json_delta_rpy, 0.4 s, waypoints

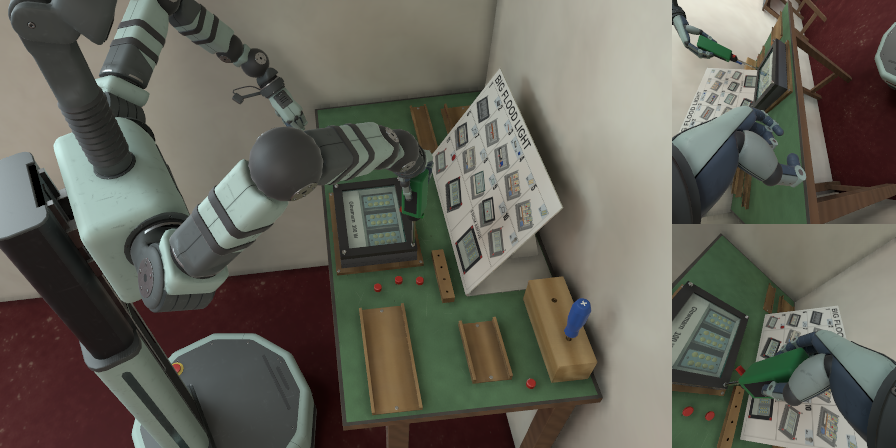R 544 -139 1015, 2 -6 -100, 78 63 -3, 35, tips 10 13 104, 20 61 105, 4 61 105, -9 60 102. L 474 305 854, 21 -3 -98, -16 99 -6, 20, tips 14 -17 90, 14 -62 91, 5 -37 62, -8 -34 56. Base. Camera 104 -803 1869, 24 59 -77, 88 -46 -8

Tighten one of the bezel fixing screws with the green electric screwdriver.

{"right": {"position": {"x": -0.5, "y": -0.4, "z": -9.9}, "rotation": {"roll": 0.0, "pitch": 0.3, "yaw": 0.0}, "grip": 0.26, "thumb": {"thumb_x": 8.6, "thumb_y": 53.1, "thumb_z": -30.9}, "index": {"index_x": -3.4, "index_y": -31.4, "index_z": -13.1}, "middle": {"middle_x": -0.1, "middle_y": -19.1, "middle_z": -7.3}, "ring": {"ring_x": 0.3, "ring_y": -10.9, "ring_z": -3.0}}, "left": {"position": {"x": 0.2, "y": 0.0, "z": -0.1}, "thumb": {"thumb_x": 0.5, "thumb_y": -0.4, "thumb_z": 0.0}, "index": {"index_x": -0.1, "index_y": -0.1, "index_z": 0.0}, "middle": {"middle_x": 0.0, "middle_y": 0.0, "middle_z": -0.5}, "ring": {"ring_x": 0.0, "ring_y": 0.0, "ring_z": -0.2}}, "base": {"forward": 0.1, "left": 0.0, "turn_left": 0.0}}
